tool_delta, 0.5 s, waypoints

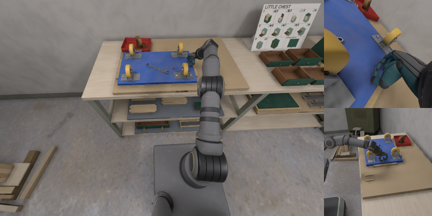R 188 545 697, -10 99 -2, -30 -1 95, 3, tips 14 27 90, 15 49 91, 5 37 55. Base. Camera 592, 0 84 54, 100 0 0

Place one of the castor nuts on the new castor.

R516447481501501483497t501502499i500497499m500500501
